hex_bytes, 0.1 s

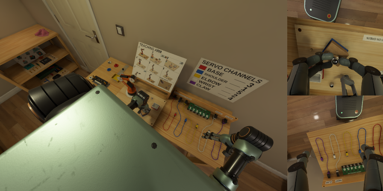R 431 658 58, 0 100 0, -75 0 66, 126, tips 0 -75 146, 12 74 147, -12 74 147. L -2 825 344, 2 100 1, -89 2 46, 13, tips 0 17 129, 12 -12 130, -12 -13 131. Base. Camera 879, 0 86 51, 100 0 0

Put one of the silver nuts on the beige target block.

8008008008008008000008008008008008008008008008008047F77FF7FE8007B6FFF800800800800800800800800800800800800
